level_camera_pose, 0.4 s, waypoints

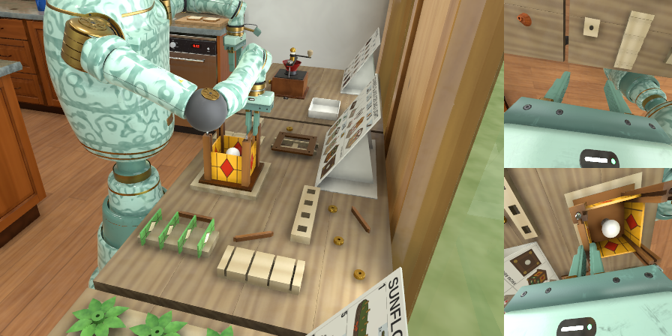R 14 489 1041, -1 100 0, -97 -1 26, 9. L -53 427 1501, 2 100 1, -34 1 -94, 64. Base. Camera 1468, 1 51 86, 100 -3 0
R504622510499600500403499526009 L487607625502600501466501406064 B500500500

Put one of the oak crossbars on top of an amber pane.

R503631510499600500403500526000
